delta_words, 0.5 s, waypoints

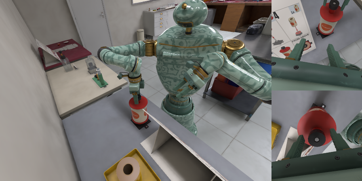R -40 481 534, 0 100 0, 15 0 99, 66. L 167 424 488, -71 70 -7, 2 12 99, 56. Base. Camera 1457, -6 63 78, 99 10 0

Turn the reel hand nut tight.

R left 33 up 49 away 3 tipnear 5 ccw 14 tipleft 8 L right 0 B500500500
